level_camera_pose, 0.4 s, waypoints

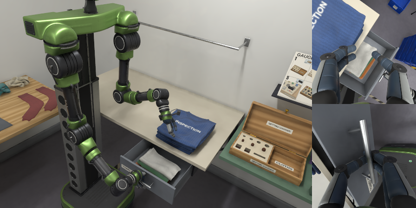R 16 1138 947, 37 76 53, -52 64 -56, 0, tips 0 4 139, 12 7 145, -12 8 146. L 177 878 1095, 45 89 -7, -12 -2 -99, 37, tips 0 27 145, 12 -26 146, -12 -26 146. Base. Camera 1854, 4 53 84, 100 -8 0
R504785487537576553448564444000t500500500i500500500m500500500 L544720524545589493488498401037t500500500i500500500m500500500 B500500500

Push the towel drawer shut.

R512784498537577552448564444000t500508496i500484493m500483493
